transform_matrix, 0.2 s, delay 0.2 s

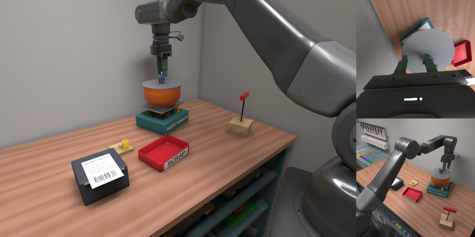R 716 -322 234, 0 0 -100, -87 50 0, 44. Base. Camera 183 348 402, 50 -76 -42, -83 -56 0
matrix: -0.500 -0.866 -0.003 0.716 -0.866 0.500 0.003 -0.322 -0.001 0.004 -1.000 0.234; gripper: 0.044
base: 0.000 0.000 0.000

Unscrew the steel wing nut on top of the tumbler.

matrix: -0.649 -0.761 0.000 0.731 -0.761 0.649 0.001 -0.292 -0.001 0.000 -1.000 0.234
